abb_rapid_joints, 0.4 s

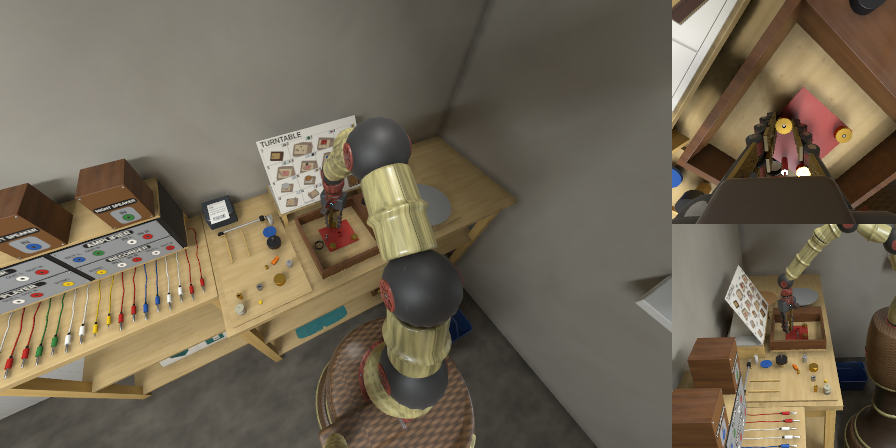R joints 8 23 33 85 -1 39 37, 618 -87 65, -1 -1 -100, -71 -70 1, 25. Torso joints 277. Base. Camera 47 160 899, 54 -24 -80, -41 -91 0
MoveAbsJ [8.3,23.5,33.0,84.5,-0.6,39.1,37.3], vmax, fine, tool0;
g_MoveTo 25.2;
Set_torso [276.6];
Set_base [0.0,0.0,0.0];

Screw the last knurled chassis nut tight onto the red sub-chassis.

MoveAbsJ [8.4,23.5,33.2,84.5,0.1,39.2,85.9], vmax, fine, tool0;
g_MoveTo 19.8;
